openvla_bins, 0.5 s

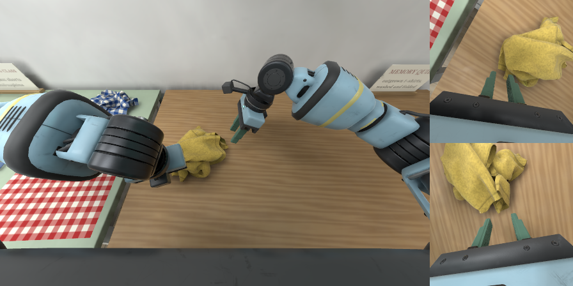R 64 -31 471, -34 58 74, 3 -78 63, 43. L -125 73 387, -7 31 95, 95 -27 16, 25. Base. Head 0 52. Camera 1226, 0 -62 -79

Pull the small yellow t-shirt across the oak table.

124 133 136 128 128 128 106 126 131 138 128 128 128 57 128 128 128 128 128
